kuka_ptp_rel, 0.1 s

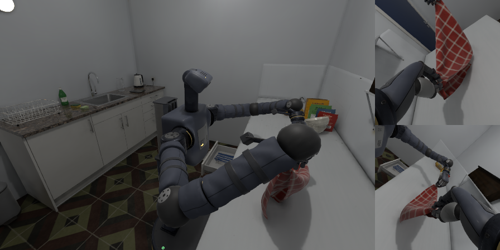R joints 95 61 -57 88 131 -88 -48, 486 -251 1198, 12 27 -95, 4 96 28, 0, tips 15 38 125, 22 52 126, 1 52 127, -12 47 121, -28 48 110. L joints 88 43 -67 93 103 -68 -23, 566 102 1077, 11 -11 -99, -31 94 -14, 0, tips 18 -44 122, 22 -58 126, 4 -55 125, -13 -50 122, -28 -52 109. Torso joints 644. Base. Camera 411 -760 1525, -41 81 -41, 89 45 -1

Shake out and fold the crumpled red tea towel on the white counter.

R: PTP_REL {A1 -0.18, A2 0.62, A3 0.28, A4 1.27, A5 0.24, A6 0.37, A7 0.60}
L: PTP_REL {A1 0.46, A2 1.79, A3 1.13, A4 1.74, A5 1.08, A6 -0.87, A7 0.28}
